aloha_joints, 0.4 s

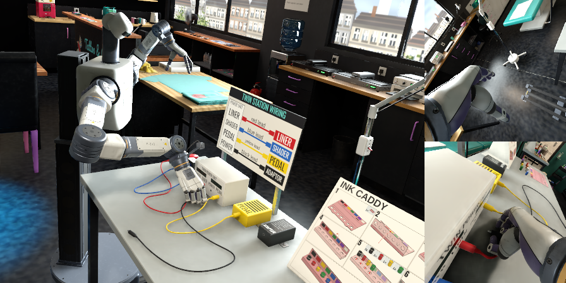R joints 43 77 -61 121 33 -76 111, 497 -403 -3, 20 14 -97, 58 -82 0, 11, tips 18 29 106, 17 67 107, 6 43 74, -10 40 66, -22 40 59. L joints 96 98 -40 135 107 -101 41, 300 360 322, 0 0 -100, -100 0 0, 96, tips 15 12 123, 21 -106 124, 4 -106 125, -13 -107 122, -28 -104 102. Torso joints 682. Base. Camera 536 -1699 726, -1 94 -35, 99 5 11
[1.681, 1.709, -0.699, 2.357, 1.865, -1.758, 0.707, 1.00, 0.015, 0.012, 0.123, 0.021, -0.106, 0.124, 0.004, -0.106, 0.125, -0.013, -0.107, 0.122, -0.028, -0.104, 0.102, 0.752, 1.341, -1.062, 2.107, 0.575, -1.327, 1.929, 0.12, 0.018, 0.029, 0.106, 0.017, 0.067, 0.107, 0.006, 0.043, 0.074, -0.010, 0.040, 0.066, -0.022, 0.040, 0.059, 0.682, 0.000, 0.000, 0.000]

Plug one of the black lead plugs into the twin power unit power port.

[1.681, 1.709, -0.699, 2.357, 1.865, -1.758, 0.707, 1.00, 0.015, 0.012, 0.123, 0.021, -0.106, 0.124, 0.004, -0.106, 0.125, -0.013, -0.107, 0.122, -0.028, -0.104, 0.102, 0.744, 1.364, -1.061, 2.120, 0.579, -1.314, 1.934, 0.11, 0.018, 0.029, 0.106, 0.017, 0.066, 0.108, 0.006, 0.043, 0.074, -0.010, 0.040, 0.066, -0.022, 0.040, 0.059, 0.682, 0.000, 0.000, 0.000]
